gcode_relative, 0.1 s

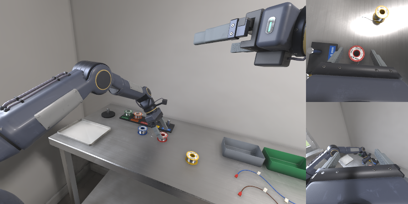R 344 -207 480, 70 70 -15, 69 -72 -8, 110. L 628 -74 45, -6 -57 -82, -99 10 0, 85. Camera 5 -155 468, 90 21 -38, 26 -96 8

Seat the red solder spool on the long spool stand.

T2 G91 G1 X0.2 Y-0.1 Z-6.1
